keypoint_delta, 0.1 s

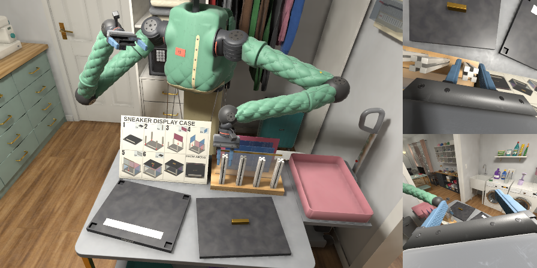R -262 364 1061, 58 7 -81, -79 -20 -58, 110. L 140 784 858, -3 91 -42, -100 0 6, 39. Base. Camera 1767, 3 59 80, 100 -5 0

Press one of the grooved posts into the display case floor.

R500500500 L500500499530500499472500503 B500500500
